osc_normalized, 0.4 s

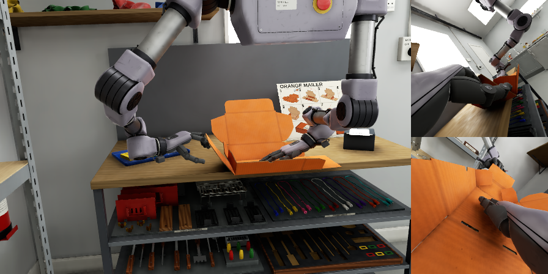R 282 -95 766, -5 23 -97, 7 97 23, 29, tips 56 104 74, 30 143 97, 5 154 102, -20 145 97, -44 122 86. L 243 234 880, 29 -69 -67, -24 62 -74, 39, tips 77 -28 107, 24 -83 125, 5 -81 123, -14 -84 122, -39 -101 104. Base. Camera -893 311 1214, 97 -8 -23, -10 -99 -4

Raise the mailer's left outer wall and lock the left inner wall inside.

[0.000, 0.000, 0.000, 0.000, 0.000, 0.000, 0.70, 0.000, 0.000, 0.000, 0.000, 0.000, 0.000, 0.000, 0.000, 0.000, 0.000, 0.000, 0.000, 0.000, 0.000, 0.000, -0.063, -0.215, -0.063, -0.098, -0.076, 0.421, 0.15, 0.000, 0.000, 0.000, -0.002, -0.008, 0.006, 0.000, -0.011, 0.007, 0.000, 0.000, 0.000, 0.000, 0.000, 0.000, 0.000, 0.000, 0.000]
